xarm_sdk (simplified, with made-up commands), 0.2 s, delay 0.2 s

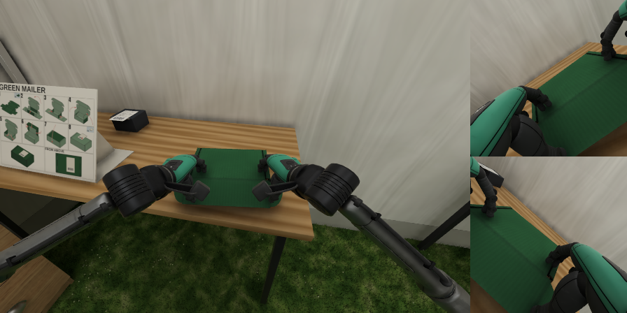R 557 -89 858, 34 14 -93, 92 16 36, 75, tips 15 1 124, 23 91 125, 7 91 125, -10 41 66, -21 39 60. L 556 103 857, 34 -14 -93, -92 14 -36, 72, tips 15 -3 125, 24 -90 125, 6 -91 125, -10 -40 66, -21 -39 59. Base. Head 0 21. Camera 206 0 1202, 81 0 -59, 0 -100 0
right.set_servo_cartesian([556.8, -88.8, 857.9, 158.8, -4.2, 101.7])
right.set_gripper_position(662)
right.move_thumb(14.8, 1.0, 124.3)
right.move_index(23.5, 90.5, 125.4)
right.move_middle(6.7, 91.0, 125.0)
right.move_ring(-9.5, 40.6, 66.4)
right.move_little(-21.3, 39.3, 59.9)
left.set_servo_cartesian([555.6, 103.5, 857.4, -158.9, -4.5, -100.5])
left.set_gripper_position(641)
left.move_thumb(15.0, -3.1, 124.6)
left.move_index(23.7, -90.4, 125.3)
left.move_middle(6.4, -90.7, 125.2)
left.move_ring(-9.9, -39.9, 65.7)
left.move_little(-21.1, -39.0, 59.4)
base.move(0.0, 0.0, 0.0)
head.move(-0.1, 21.5)

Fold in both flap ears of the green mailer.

right.set_servo_cartesian([554.1, -79.9, 863.1, 167.4, -3.8, 98.3])
right.set_gripper_position(640)
right.move_thumb(17.0, 3.5, 124.3)
right.move_index(23.5, 90.2, 125.5)
right.move_middle(5.7, 90.1, 125.0)
right.move_ring(-9.5, 40.6, 66.5)
right.move_little(-21.1, 39.3, 59.9)
left.set_servo_cartesian([560.3, 111.8, 863.0, -167.5, -4.2, -101.3])
left.move_thumb(15.2, -3.0, 124.6)
left.move_index(23.7, -90.2, 125.3)
left.move_middle(5.6, -90.1, 125.2)
left.move_ring(-10.0, -39.8, 65.7)
left.move_little(-20.8, -39.0, 59.3)
head.move(0.1, 21.6)
